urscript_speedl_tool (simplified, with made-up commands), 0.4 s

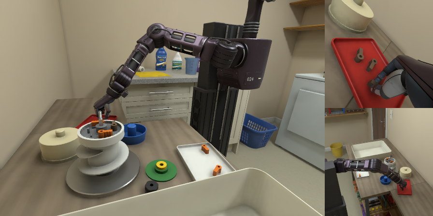R -254 316 695, 0 100 0, -92 0 -39, 0, tips 13 31 104, 14 48 106, 6 38 53, -8 36 47, -18 35 42. Base. Camera 1139, 1 34 94, 100 -4 0

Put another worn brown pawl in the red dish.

speedl(in_tool([-0.001, 0.000, -0.002, 0.00, 0.00, 0.00]), a=5)
rq_move(255)
set_thumb([-0.004, -0.032, 0.009])
set_index([-0.004, 0.032, 0.010])
set_middle([0.000, 0.000, 0.000])
set_ring([0.000, 0.000, 0.000])
set_little([0.000, 0.000, 0.000])
set_base([0.000, 0.000, 0.000])
